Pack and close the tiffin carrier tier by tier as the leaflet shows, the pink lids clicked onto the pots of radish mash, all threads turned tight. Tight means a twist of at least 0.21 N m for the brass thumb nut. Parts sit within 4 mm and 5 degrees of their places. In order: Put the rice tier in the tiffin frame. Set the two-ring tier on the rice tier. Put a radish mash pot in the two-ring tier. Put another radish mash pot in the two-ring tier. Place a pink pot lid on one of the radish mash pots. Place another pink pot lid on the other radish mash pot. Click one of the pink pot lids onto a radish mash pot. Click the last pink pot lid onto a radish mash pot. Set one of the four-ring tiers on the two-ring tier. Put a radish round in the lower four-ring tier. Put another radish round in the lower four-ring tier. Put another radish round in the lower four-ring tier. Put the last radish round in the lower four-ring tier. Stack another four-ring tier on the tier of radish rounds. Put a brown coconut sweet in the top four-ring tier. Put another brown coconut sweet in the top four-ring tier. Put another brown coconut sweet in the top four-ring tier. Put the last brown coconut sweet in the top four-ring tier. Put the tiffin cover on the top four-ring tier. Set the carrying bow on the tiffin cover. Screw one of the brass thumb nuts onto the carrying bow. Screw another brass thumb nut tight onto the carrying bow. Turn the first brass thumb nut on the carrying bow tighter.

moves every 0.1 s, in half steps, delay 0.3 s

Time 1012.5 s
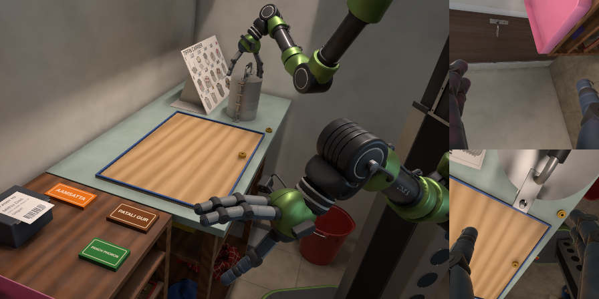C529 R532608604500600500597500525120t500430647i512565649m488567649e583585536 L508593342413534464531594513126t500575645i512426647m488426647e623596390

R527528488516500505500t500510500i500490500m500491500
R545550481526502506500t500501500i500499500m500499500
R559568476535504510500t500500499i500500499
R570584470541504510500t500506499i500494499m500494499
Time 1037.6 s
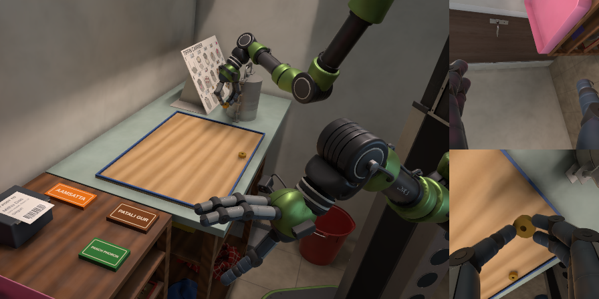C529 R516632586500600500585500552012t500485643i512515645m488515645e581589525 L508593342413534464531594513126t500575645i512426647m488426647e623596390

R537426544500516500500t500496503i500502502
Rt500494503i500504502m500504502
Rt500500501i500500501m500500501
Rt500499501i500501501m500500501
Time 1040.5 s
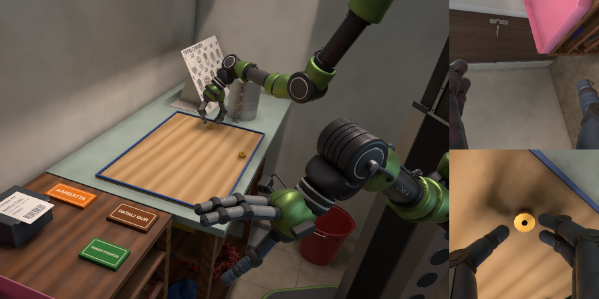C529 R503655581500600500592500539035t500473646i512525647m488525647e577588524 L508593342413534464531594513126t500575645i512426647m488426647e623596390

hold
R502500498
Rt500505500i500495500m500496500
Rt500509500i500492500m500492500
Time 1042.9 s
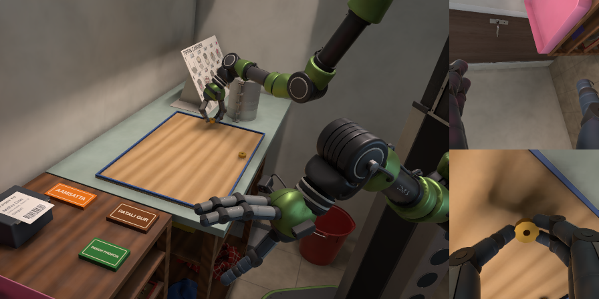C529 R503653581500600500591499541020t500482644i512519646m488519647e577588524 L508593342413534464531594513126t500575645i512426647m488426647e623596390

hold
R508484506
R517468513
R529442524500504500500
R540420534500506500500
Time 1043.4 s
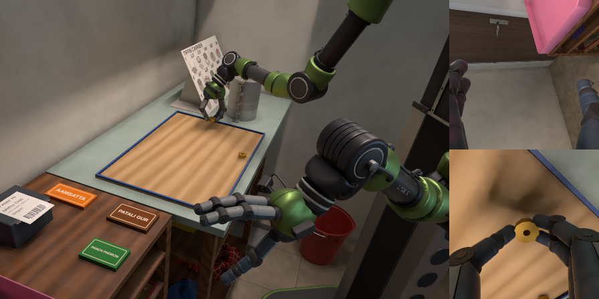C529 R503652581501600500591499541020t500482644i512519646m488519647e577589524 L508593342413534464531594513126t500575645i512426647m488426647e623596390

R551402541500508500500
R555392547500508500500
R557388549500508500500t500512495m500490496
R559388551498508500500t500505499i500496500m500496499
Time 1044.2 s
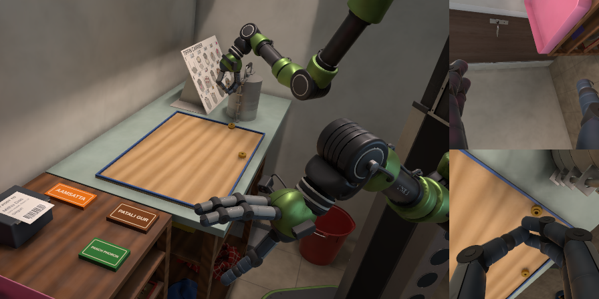C529 R517623593500600500594500535000t500497639i512506643m488506643e580588528 L508593342413534464531594513126t500575645i512426647m488426647e623596390

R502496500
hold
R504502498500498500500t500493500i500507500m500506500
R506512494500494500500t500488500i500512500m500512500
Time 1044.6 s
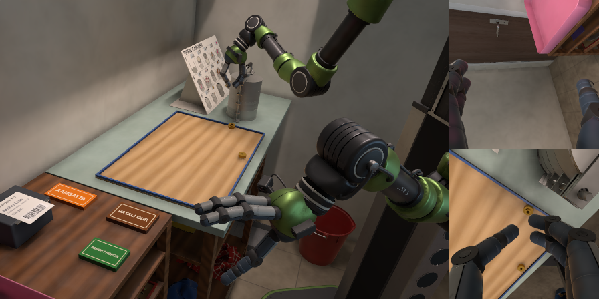C529 R520618596500600500594500534012t500485645i512514647m488514646e580587531 L508593342413534464531594513126t500575645i512426647m488426647e623596390

R509528489500488500500i500511500
R513550483500478500500
R517572477500470500500
R521594475500466502500
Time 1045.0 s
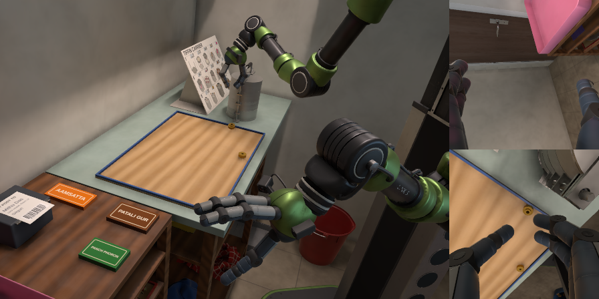C529 R520620595500600500593500536028t500477645i512522647m488522646e580587531 L508593342413534464531594513126t500575645i512426647m488426647e623596390

R520610473500466502500
R521618475500466502500
R519616477500468500500
R513602481502476500500
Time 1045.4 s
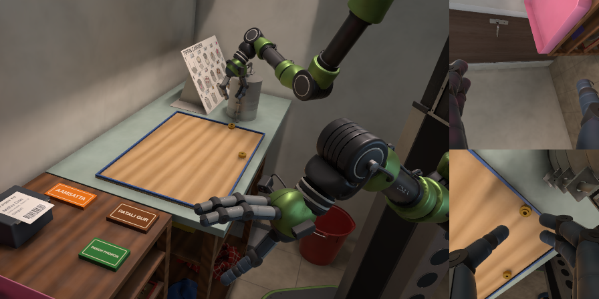C529 R522633592500600500586500551036t500473645i512526647m488526646e582588529 L508593342413534464531594513126t500575645i512426647m488426647e623596390

R509582487502486500500
R506560492
R502540494
R493520490
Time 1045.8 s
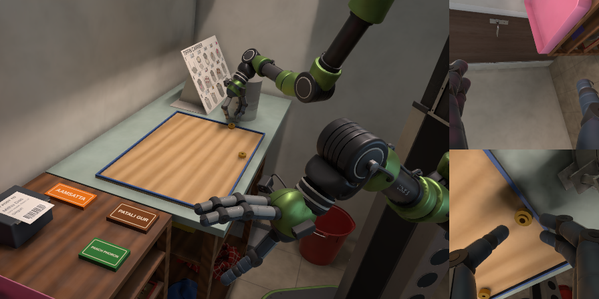C529 R525652589500600500576500564036t500473645i512526647m488526646e583589527 L508593342413534464531594513126t500575645i512426647m488426647e623596390

R485508483
R479502479
R474500475
R474498473
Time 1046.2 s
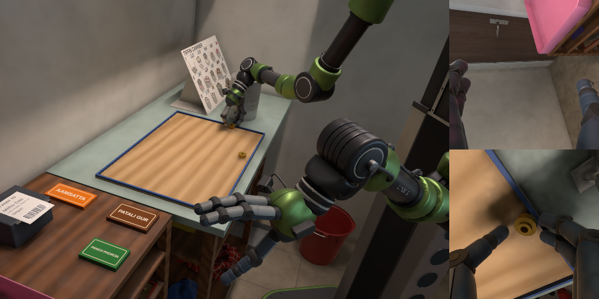C529 R524658587500600500575500566036t500473645i512526647m488526646e583589527 L508593342413534464531594513126t500575645i512426647m488426647e623596390

R477496477
R487488487
R498482496
R508476504
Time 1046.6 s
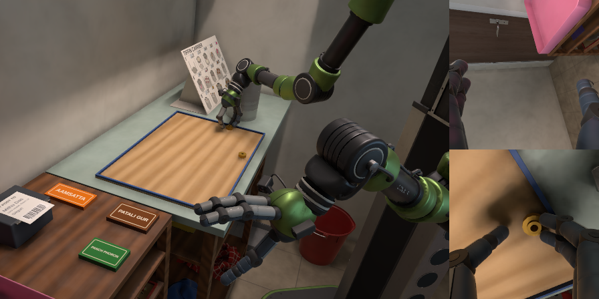C529 R520659584501600500575499566037t500473645i512527647m488527646e582589525 L508593342413534464531594513126t500575645i512426647m488426647e623596390

R512478507
R510484505
hold
hold
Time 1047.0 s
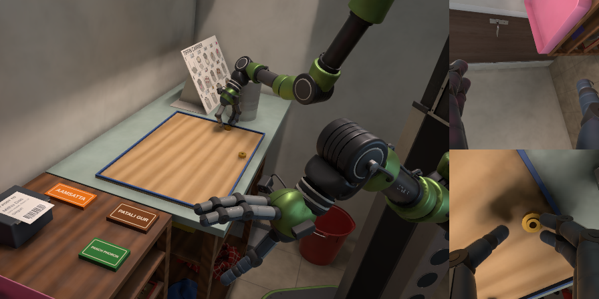C529 R519656583500600501576499566037t500473645i512527647m488527646e582590524 L508593342413534464531594513126t500575645i512426647m488426647e623596390

hold
R502498500500504500500i500499500
R502498500500512500500t500504499i500496499m500497500
R504500500500522500500t500501500i500499500m500499500
R504502500500532500500t500504499i500497499m500497499
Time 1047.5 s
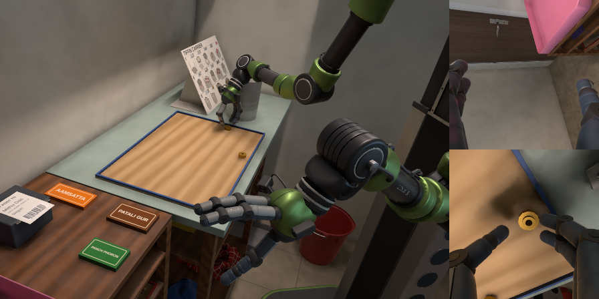C529 R520655584500600500576500565037t500473645i512526647m488527646e582590525 L508593342413534464531594513126t500575645i512426647m488426647e623596390

R504502502500540502500t500499501i500501501m500500501
R504502502500544502500m500501501
R504502502500546502500
R504502502500546500500t500499500
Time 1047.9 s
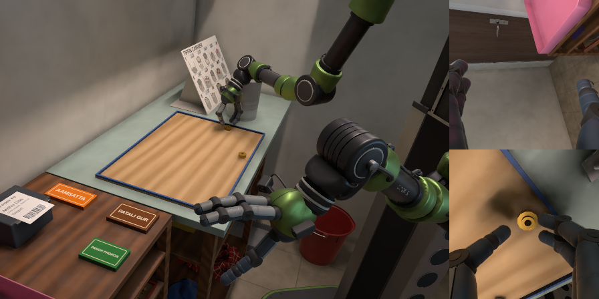C529 R520655584501600500582499557033t500475645i512524646m488525646e583590523 L508593342413534464531594513126t500575645i512426647m488426647e623596390

R502502502500546500500
R504502502500546500500
R504504502502544500500
R504502502502542500500i500500499
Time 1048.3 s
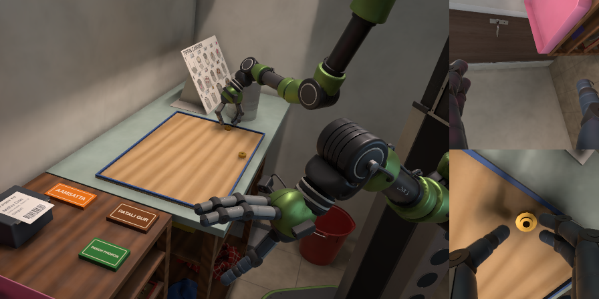C529 R520656585500600500595500531035t500474646i512526647m488526647e586592520 L508593342413534464531594513126t500575645i512426647m488426647e623596390

R504504500500538500500
R502504502500530502500
R502512502500520502500
R502520500500512500500
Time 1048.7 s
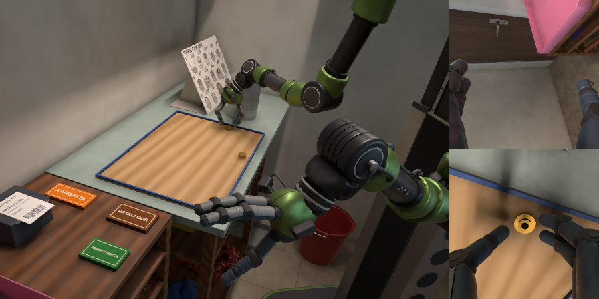C529 R521657585501600500600499505035t500473645i512525647m488526647e588593516 L508593342413534464531594513126t500575645i512426647m488426647e623596390

R504522498
R502518498
hold
R502504500
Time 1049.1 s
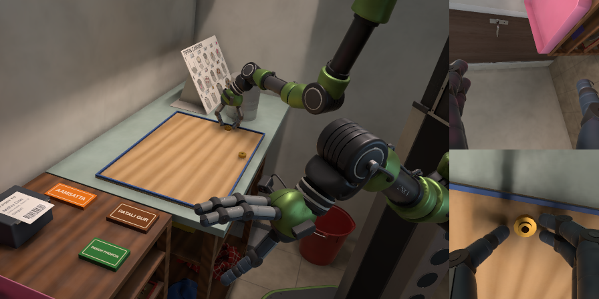C529 R521659585500600499600500494035t500473645i512525646m488526647e588593515 L508593342413534464531594513126t500575645i512426647m488426647e623596390

hold
Rt500508500i500492500m500491500
Rt500502500i500499500m500498500
Rt500507498i500495499m500493498
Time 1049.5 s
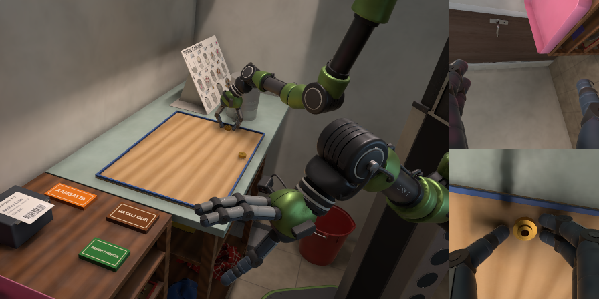C529 R521661585500600499600500493035t500474645i512525646m488526647e588593515 L508593342413534464531594513126t500575645i512426647m488426647e623596390

Rt500512496i500491498m500490497
Rt500513496i500490497m500489497
Rt500510497
Rm500490497
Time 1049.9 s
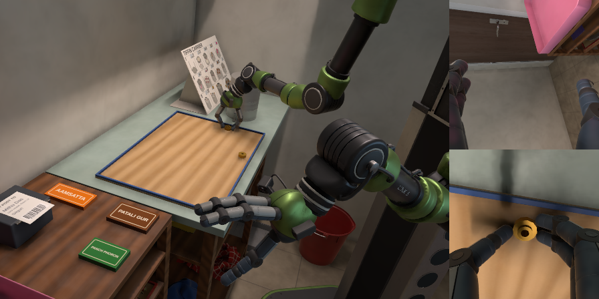C529 R521661585500600500600500493025t500479644i512521646m488521646e588593515 L508593342413534464531594513126t500575645i512426647m488426647e623596390

Ri500493498
hold
hold
R502488498
R500476498502498500500
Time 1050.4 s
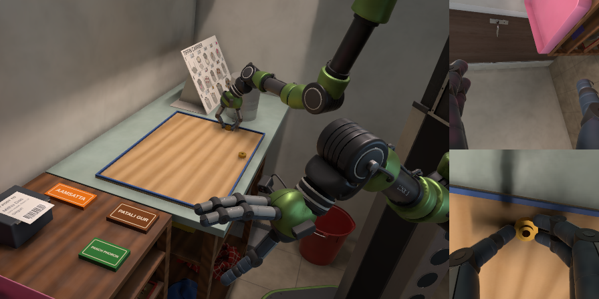C529 R521661585500600499600500493021t500481644i512519645m488520646e588593515 L508593342413534464531594513126t500575645i512426647m488426647e623596390

R498470498506492498500
R496472496512486493500
R490478493517480489500
R487484491521474487500
R483488489525468486500
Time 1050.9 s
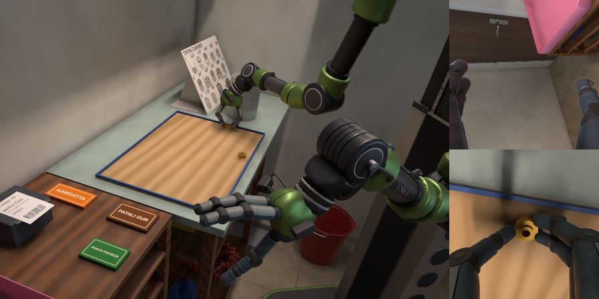C529 R521659585501600501600499495021t500481644i512519645m488520646e589593514 L508593342413534464531594513126t500575645i512426647m488426647e623596390

R483490487529466486500
R483494487531466488500
R485496487531466488500
R485498487533468490500
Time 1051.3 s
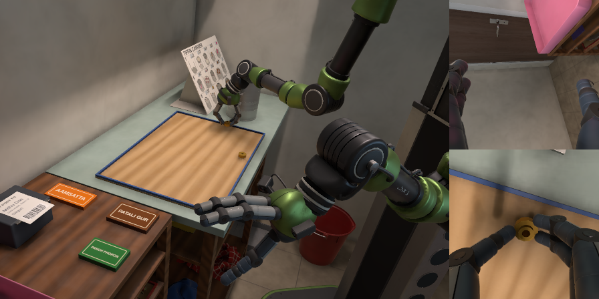C529 R519656584507599513599492508021t500481644i512519645m488520646e588593513 L508593342413534464531594513126t500575645i512426647m488426647e623596390

R485498487534468492500
R485500487536468496500
R485502487536468498500
R485500487536468500500
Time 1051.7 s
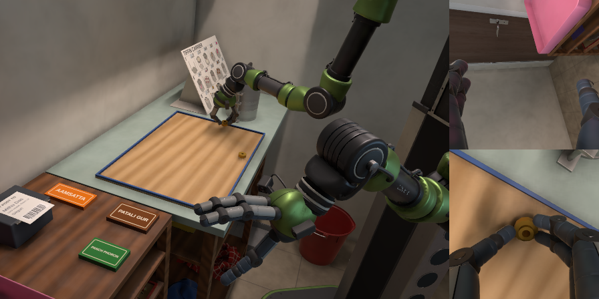C529 R516655583510594532595482525021t500481644i512519645m488520646e589594509 L508593342413534464531594513126t500575645i512426647m488426647e623596390

R485500487536468502500
R487500489536468506500
R487502489537468508500
R487502489535470510500
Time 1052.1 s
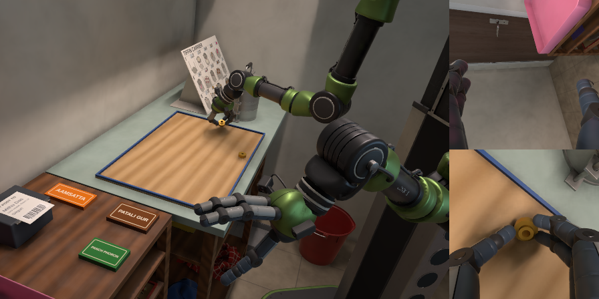C529 R513655581504585552589473537021t500481644i512519645m488520646e593595504 L508593342413534464531594513126t500575645i512426647m488426647e623596390

R487502489535470514500
R487504489533470516500
R487504489533470520500
R485504489531470522500
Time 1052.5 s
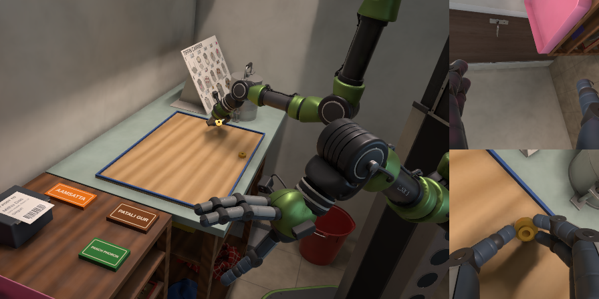C529 R510655580492574567583467546021t500481644i512519645m488520646e598595499 L508593342413534464531594513126t500575645i512426647m488426647e623596390

R485504491530472526500
R487508491528472528500
R488510493526472531500
R488510493524474531500
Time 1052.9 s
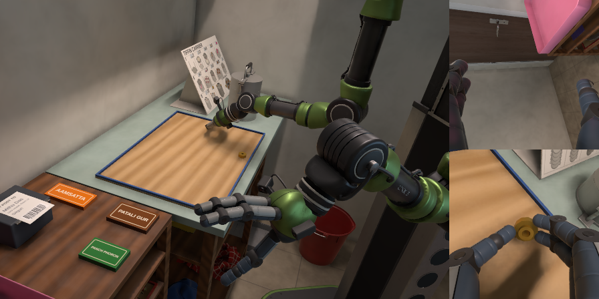C529 R506656578471556577576465554021t500481644i512519645m488520646e604595496 L508593342413534464531594513126t500575645i512426647m488426647e623596390

R488510495520476533500
R488508497516478529500
R492508498512484525500
R494506500507490518500
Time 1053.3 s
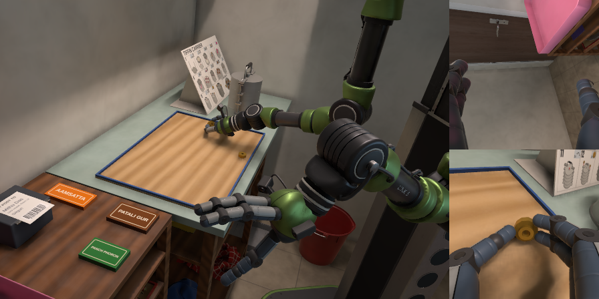C529 R503658576450538578572469562021t500481644i512519645m488520646e605595494 L508593342413534464531594513126t500575645i512426647m488426647e623596390

R498508500505494510500t500507498i500495499m500492498
R500506500t500502499i500498499m500497499
Rt500499500i500501500m500501500
Rt500498500i500502500m500502500
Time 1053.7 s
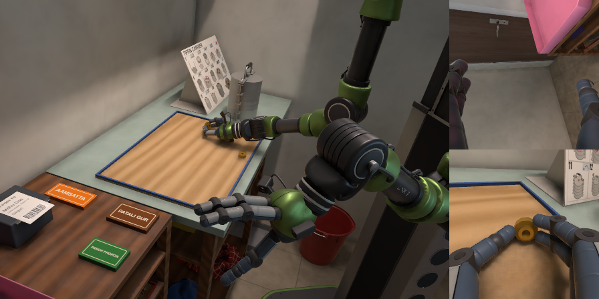C529 R501659576438525574570474567021t500481644i512519645m488520646e602596497 L508593342413534464531594513126t500575645i512426647m488426647e623596390

Rt500497500i500504500m500503500
Rt500496500i500504500m500504500
Ri500504500
Rt500497500i500503500m500503500
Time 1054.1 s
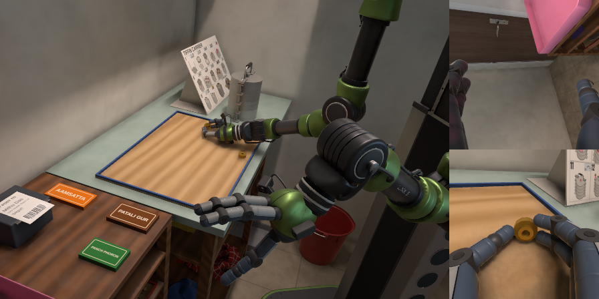C529 R501660576436523574569475568024t500479644i512520646m488521646e601596497 L508593342413534464531594513126t500575645i512426647m488426647e623596390

Rt500497501i500503501
Rm500502501
Rt500498501
Ri500501500
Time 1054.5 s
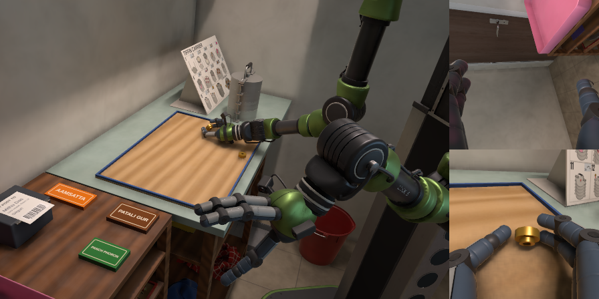C529 R501660576436523574569475568032t500475644i512524646m488525646e601596497 L508593342413534464531594513126t500575645i512426647m488426647e623596390

Rt500499500
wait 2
R500488498498500496500t500502500i500498500m500497500
R500476498495502490500t500507498i500495499m500494498
R500470498493504482500t500503499i500498499m500497499
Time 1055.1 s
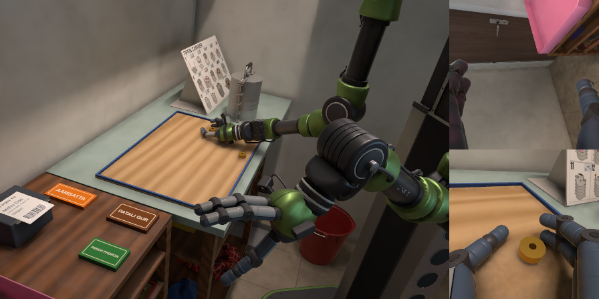C529 R501660576436523574569475568037t500472645i512527646m488527647e601596497 L508593342413534464531594513126t500575645i512426647m488426647e623596390

R502470498490506475500t500499500i500501500m500501500
R504478498486508467500t500497501i500502501
R506484500482512465500
R506490502478514463500
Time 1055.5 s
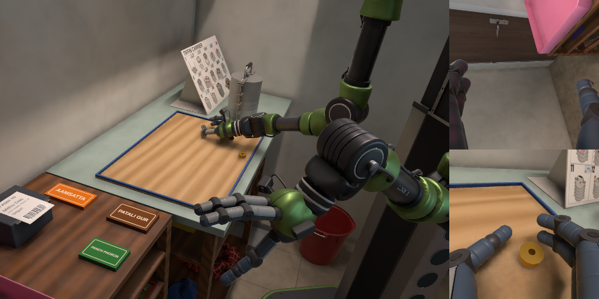C529 R500657576439529573568473568030t500476644i512524646m488523646e603596496 L508593342413534464531594513126t500575645i512426647m488426647e623596390

R506494504476516463500
R506494504472516466500
R506494504470516468500
R508496502468518470500
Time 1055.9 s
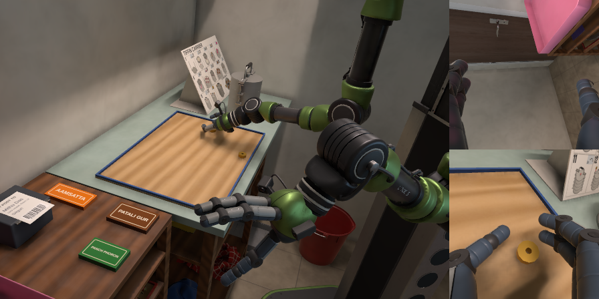C529 R501655575450548572566466567034t500474645i512526647m488525646e604595495 L508593342413534464531594513126t500575645i512426647m488426647e623596390

R506496502466518472500
R506496502464518474500
R504494502463518478500
R504496502461520480500
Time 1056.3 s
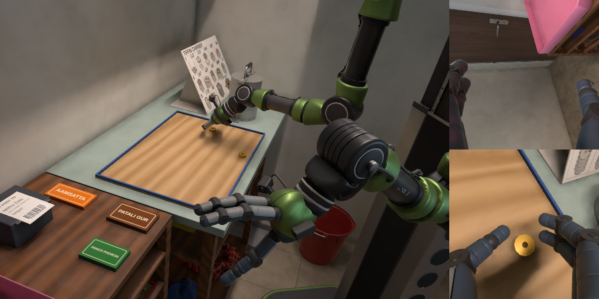C529 R502655575467568566566466567034t500474645i512526647m488525647e600596498 L508593342413534464531594513126t500575645i512426647m488426647e623596390

R504496502461520482500
R504494502461520486500
R506494502459520488500
R504494502459522490500
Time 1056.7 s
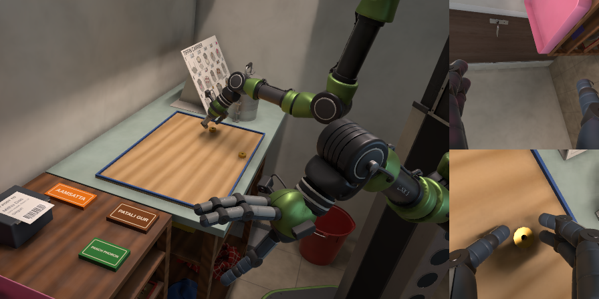C529 R503655575484584552569472567034t500474645i512526647m488525647e593595504 L508593342413534464531594513126t500575645i512426647m488426647e623596390

R506496502459522492500
R504496502462524494500
R506496502462524496500
R504496502464524498500
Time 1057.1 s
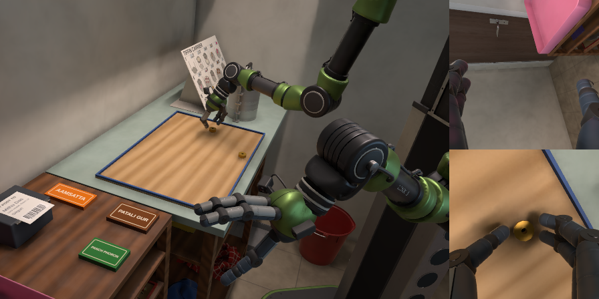C529 R504655575495594533576482563034t500474645i512526647m488525647e586593511 L508593342413534464531594513126t500575645i512426647m488426647e623596390

R504498502466522500500
R504498502472518500500
R504498502480512501500
hold
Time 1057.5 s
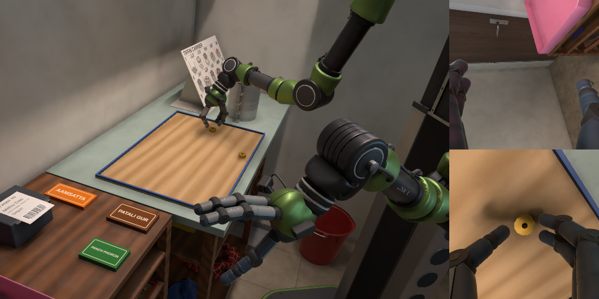C529 R504655575500599512584494555034t500474645i512526647m488525647e581591517 L508593342413534464531594513126t500575645i512426647m488426647e623596390

R502498500496504500500
R502498498
hold
hold
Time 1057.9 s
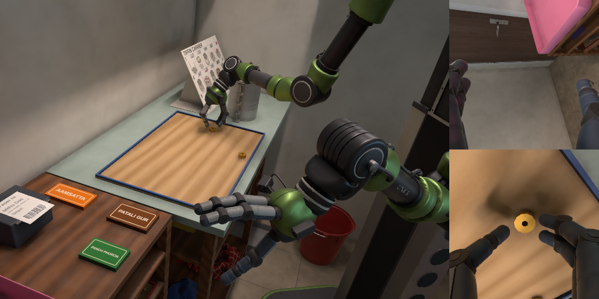C529 R505655575500600500587500549034t500474645i512526647m488525647e579590521 L508593342413534464531594513126t500575645i512426647m488426647e623596390

hold
R504514500
R504528500
R504534502
R502528500
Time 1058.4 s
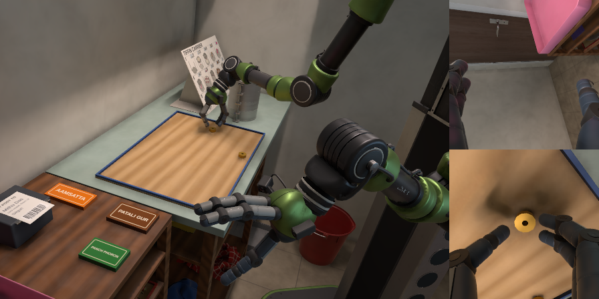C529 R505655575500600500588500548034t500474645i512526647m488525647e579590521 L508593342413534464531594513126t500575645i512426647m488426647e623596390

R502518500
hold
hold
Rt500503500i500496500m500496500
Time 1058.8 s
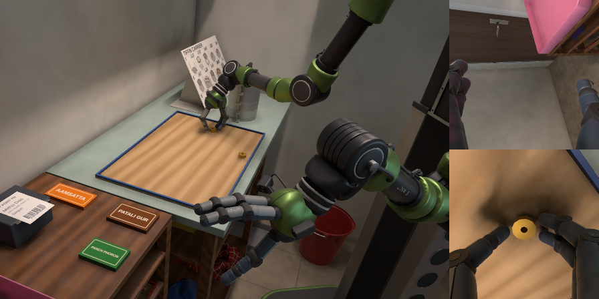C529 R505660575500600500588500548034t500474645i512526647m488525647e578590521 L508593342413534464531594513126t500575645i512426647m488426647e623596390

Rt500511500i500489500m500489500
Rt500503499i500497499m500497499
Rt500508497i500493498m500494498
Rt500513495i500490496m500490496
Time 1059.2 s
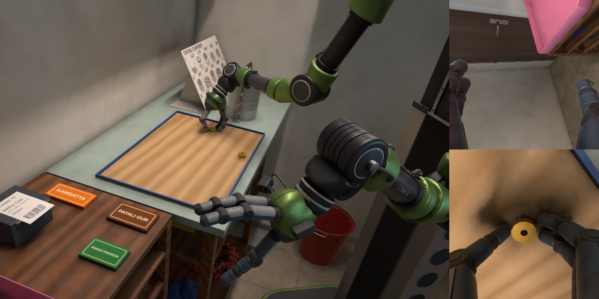C529 R505661575500600500587500548031t500475645i512524647m488523647e578590522 L508593342413534464531594513126t500575645i512426647m488426647e623596390

Ri500489497m500489497
hold
Rm500489497
hold
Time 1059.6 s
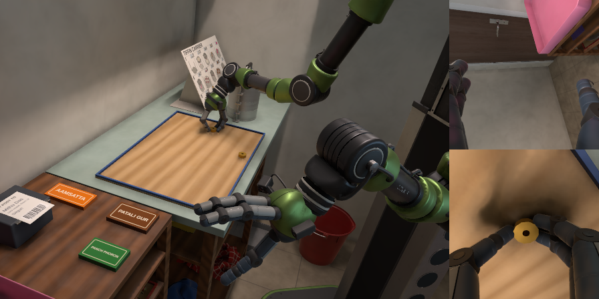C529 R505661575500600500587500548021t500481644i512519646m488519646e578590522 L508593342413534464531594513126t500575645i512426647m488426647e623596390

hold
R502488500
R502478502
R504466502500502500500
R506460502
R506456504500504500500
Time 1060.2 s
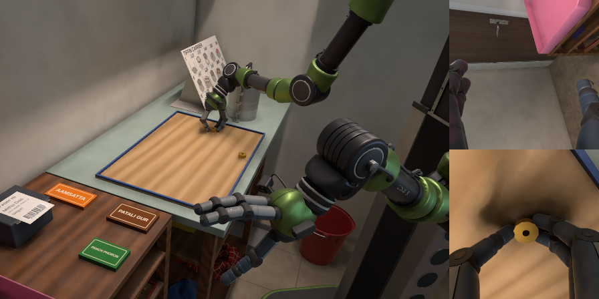C529 R505661575500600500587500548020t500481644i512518646m488519646e578590522 L508593342413534464531594513126t500575645i512426647m488426647e623596390

R506456504
R506454506500504500500
R506456506
R506456506500504500500
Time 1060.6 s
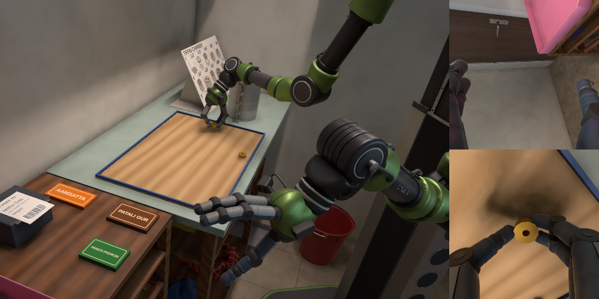C529 R505655576500600500588500547020t500481644i512518646m488519646e579590521 L508593342413534464531594513126t500575645i512426647m488426647e623596390

R508456506
R508454506500504500500
R508456506
R506456506500504500500
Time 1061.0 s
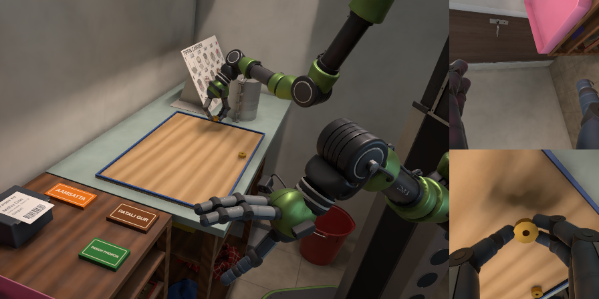C529 R506648577500600500589500546020t500481644i512518646m488519646e580590521 L508593342413534464531594513126t500575645i512426647m488426647e623596390

R506456506500504500500
R506456506500504500500
R508456506500504500500
R508456506500504500500
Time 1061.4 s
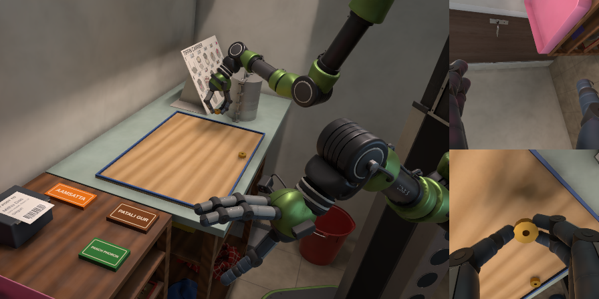C529 R507641578500600500590500544020t500481644i512518646m488519646e580590521 L508593342413534464531594513126t500575645i512426647m488426647e623596390

R508456506500504500500
R508454506500504500500
R508456506
R508456506500504500500
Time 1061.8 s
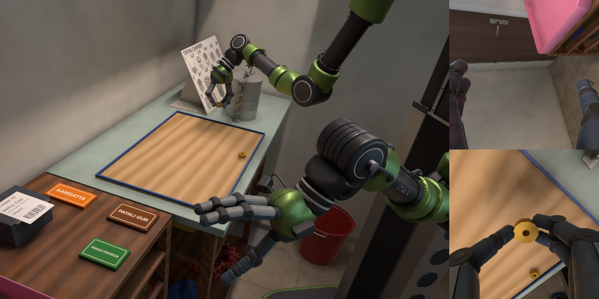C529 R508634579500600500591500542020t500481644i512518646m488519646e580590522 L508593342413534464531594513126t500575645i512426647m488426647e623596390

R508456506i500489496
R508456506500504500500
R506456506500504500500
R506456506
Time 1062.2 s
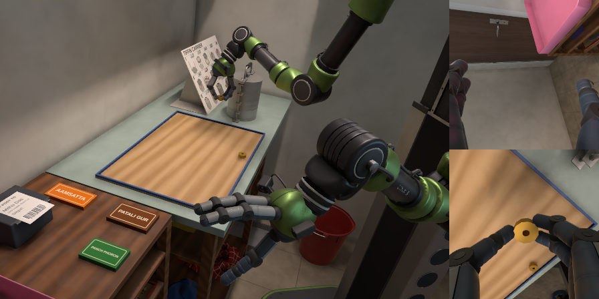C529 R509626580500600500592500540020t500481644i512518646m488519646e580590523 L508593342413534464531594513126t500575645i512426647m488426647e623596390

R508456506500504500500
R510456507500504500500
R513458511500504500500
R517460515500504500500
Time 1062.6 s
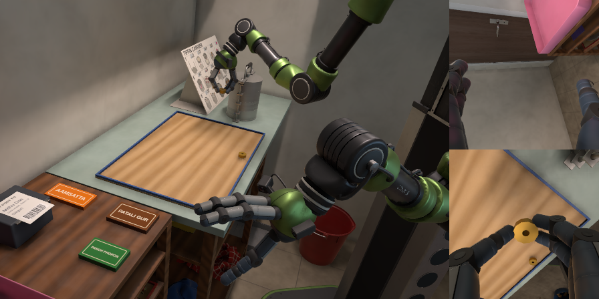C529 R510619581500600500593500538020t500481644i512518646m488519646e579589524 L508593342413534464531594513126t500575645i512426647m488426647e623596390

R519464519498504500500
R523470523500504500500
R526478527500504500500
R528486528500504500500
